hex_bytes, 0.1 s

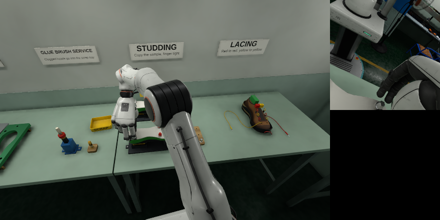R -164 615 508, 0 100 0, -6 0 -100, 23, tips 21 44 176, 34 89 178, 8 88 178, -14 57 86, -31 55 78. Base. Camera 761, 0 67 75, 100 0 0

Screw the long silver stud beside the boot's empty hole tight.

8027FF8057FF7FD6A2D5780080080080080080080080080080180180C800800800800800800
